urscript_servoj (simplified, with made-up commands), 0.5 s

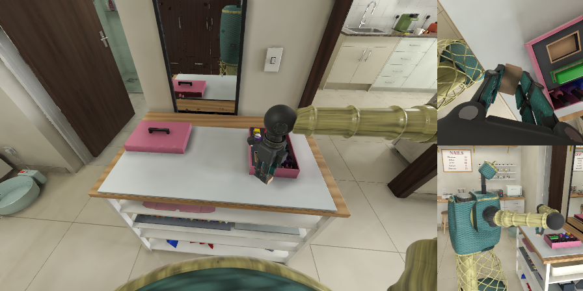R joints 109 63 73 136 96 84 37, 512 -228 109, -1 0 -100, 57 -82 0, 33. Torso joints 583. Base. Head -7 43. Camera 132 -11 617, 73 -9 -68, -12 -99 0
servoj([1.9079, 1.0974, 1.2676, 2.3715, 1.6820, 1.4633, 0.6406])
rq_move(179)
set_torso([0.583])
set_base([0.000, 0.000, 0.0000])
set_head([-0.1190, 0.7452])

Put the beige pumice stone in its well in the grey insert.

servoj([1.9242, 1.0619, 1.2511, 2.2494, 1.7088, 1.4665, 0.8853])
rq_move(195)
set_base([0.000, 0.000, 0.0002])
